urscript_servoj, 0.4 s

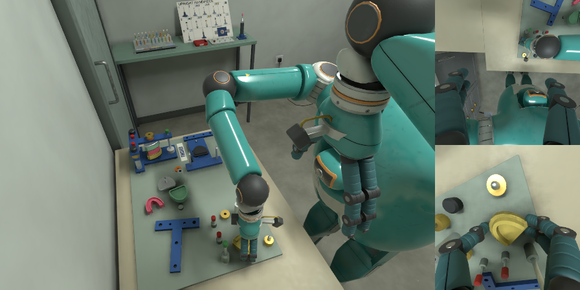R joints 112 33 -95 104 93 -68 24, 395 22 27, 0 0 -100, 35 94 0, 60, tips 0 -39 145, 12 38 147, -12 37 147. L joints 128 66 -55 106 -51 115 -7, 343 146 406, 0 0 -100, 0 -100 0, 126, tips 0 75 145, 12 -74 147, -12 -74 147. Torso joints 444. Base. Camera 565 336 707, -21 -72 -66, -95 30 -2
servoj([1.9500, 0.5745, -1.6668, 1.8194, 1.6150, -1.1932, 0.4139]) # right
rq_move(134) # right
set_thumb([0.000, -0.039, 0.145]) # right
set_index([0.012, 0.038, 0.147]) # right
set_middle([-0.012, 0.037, 0.147]) # right
servoj([2.2339, 1.1486, -0.9534, 1.8556, -0.8927, 2.0090, -0.1185]) # left
rq_move(0) # left
set_thumb([0.000, 0.075, 0.145]) # left
set_index([0.012, -0.074, 0.147]) # left
set_middle([-0.012, -0.074, 0.147]) # left
set_torso([0.444])
set_base([0.000, 0.000, 0.0000])

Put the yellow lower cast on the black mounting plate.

rq_move(169) # right
set_thumb([0.000, -0.030, 0.145]) # right
set_index([0.012, 0.032, 0.146]) # right
set_middle([-0.012, 0.030, 0.146]) # right
